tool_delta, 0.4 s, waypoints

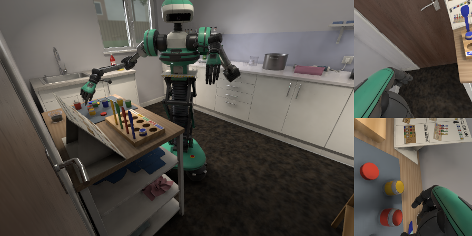R -654 401 1072, -44 90 -1, 4 0 -100, 35, tips 15 12 124, 16 80 125, 6 44 74, -10 41 66, -21 39 59. L 171 220 880, 0 100 0, 23 0 97, 96, tips 15 12 123, 21 -106 124, 4 -106 125, -13 -107 122, -28 -104 102. Base. Camera 1347, -1 46 89, 100 3 0

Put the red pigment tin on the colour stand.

R517500533501500499499t500502500i500499500m500500499r500500499l501500499 L500500500 B500500500
